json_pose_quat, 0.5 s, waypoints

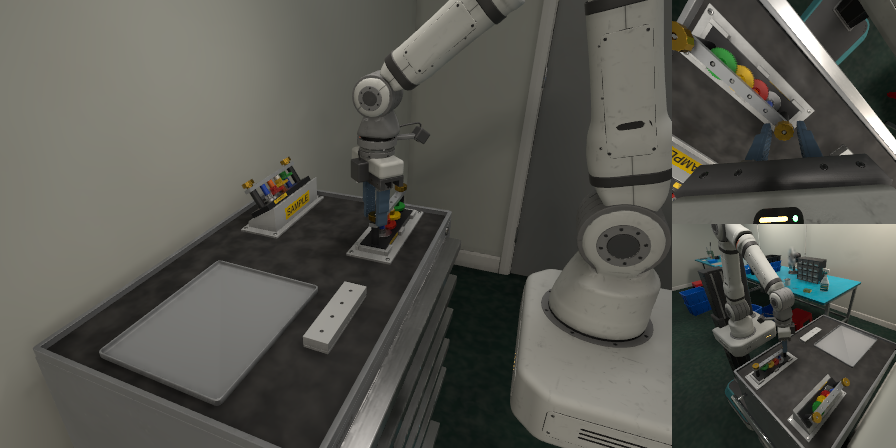R 452 -11 79, 0 0 -100, -75 67 0, 36. Base. Camera 207 726 457, 36 -81 -46, -92 -40 -2
{"arm": {"position": [0.452, -0.011, 0.079], "rotation": [0.002, -0.408, 0.913, 0.001], "gripper": 0.036}, "base": [0.000, 0.000, 0.000]}

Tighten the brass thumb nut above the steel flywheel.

{"arm": {"position": [0.448, -0.011, 0.118], "rotation": [0.002, -0.408, 0.913, -0.001], "gripper": 0.075}}
